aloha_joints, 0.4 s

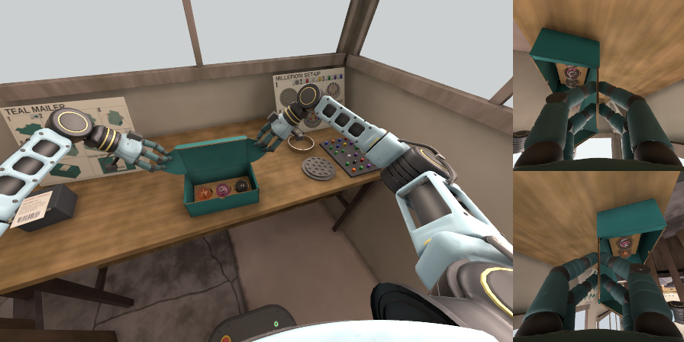R joints 71 44 -60 77 102 -75 -138, 596 -161 972, 17 62 -77, -96 27 0, 0, tips 19 -6 130, 19 7 130, -19 7 131, -19 -6 131. L joints 72 42 -60 74 102 -76 -140, 600 160 971, 16 -62 -77, 97 25 0, 0, tips 18 5 131, 19 -8 130, -19 -8 131, -19 5 130. Torso joints 651. Base. Camera 132 -21 1351, 66 -18 -73, -26 -97 0
[1.254, 0.741, -1.046, 1.293, 1.779, -1.332, -2.444, 0.00, 0.018, 0.005, 0.131, 0.019, -0.008, 0.130, -0.019, -0.008, 0.131, -0.019, 0.005, 0.130, 1.241, 0.770, -1.040, 1.339, 1.777, -1.314, -2.406, 0.00, 0.019, -0.006, 0.130, 0.019, 0.007, 0.130, -0.019, 0.007, 0.131, -0.019, -0.006, 0.131, 0.651, 0.000, 0.000, 0.000]

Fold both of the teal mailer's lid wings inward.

[1.196, 0.901, -1.075, 1.650, 1.580, -1.112, -1.927, 0.00, 0.018, -0.016, 0.119, 0.019, 0.021, 0.111, -0.019, 0.022, 0.112, -0.019, -0.021, 0.112, 1.197, 0.923, -1.079, 1.683, 1.572, -1.109, -1.890, 0.00, 0.019, 0.013, 0.119, 0.019, -0.021, 0.112, -0.019, -0.022, 0.111, -0.019, 0.022, 0.111, 0.651, 0.000, 0.000, 0.000]
